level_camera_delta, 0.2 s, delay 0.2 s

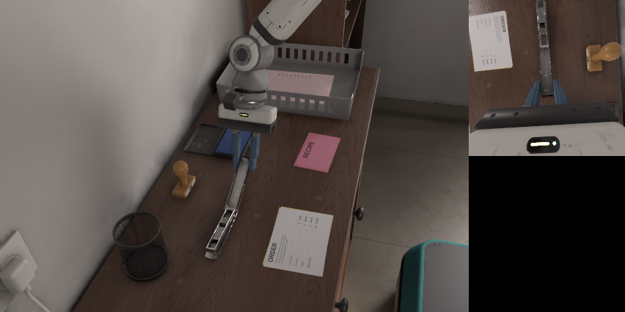R -24 642 750, -12 93 -36, -95 0 32, 25. Camera 698, -4 64 77, 100 7 0

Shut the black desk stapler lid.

R493472481534500489499
